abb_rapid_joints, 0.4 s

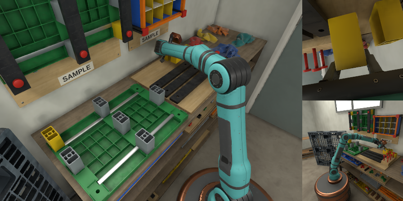R joints 17 21 89 -67 57 97, 844 -428 112, 14 -86 -50, 99 16 0, 50. Camera 88 510 788, 53 -48 -70, -67 -74 1
MoveAbsJ [17.5,21.0,89.5,-67.1,57.4,96.9], vmax, fine, tool0;
g_MoveTo 49.8;

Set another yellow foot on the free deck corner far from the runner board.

MoveAbsJ [11.2,9.9,101.3,-68.3,52.9,95.4], vmax, fine, tool0;
g_MoveTo 43.7;
